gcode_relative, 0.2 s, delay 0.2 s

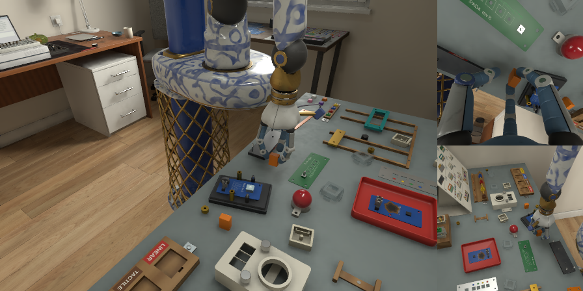R 348 -79 66, -1 0 -100, 33 -94 0, 31, tips 0 -27 147, 19 10 151, -18 11 151. Base. Camera 709 -555 480, -65 52 -56, 63 78 -2

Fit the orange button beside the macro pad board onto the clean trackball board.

G91 G1 X-12.3 Y-36.4 Z5.5 A-0.2 B-0.2 C3.9 S16.0
